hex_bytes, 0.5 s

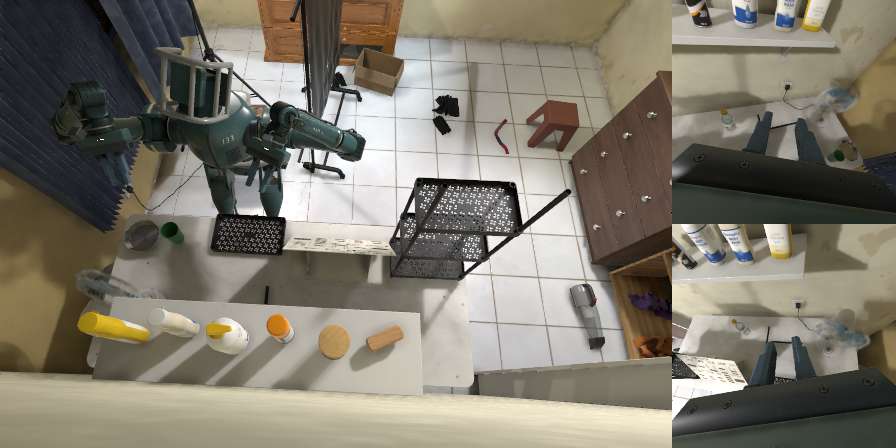R -539 860 482, 16 70 -69, -97 0 -23, 22. L -207 936 511, -39 54 -75, -88 0 47, 32. Base. Camera 1582, 2 92 39, 100 -2 0

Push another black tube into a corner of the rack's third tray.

800800800800800800CBB800800800800800800B478264BB809
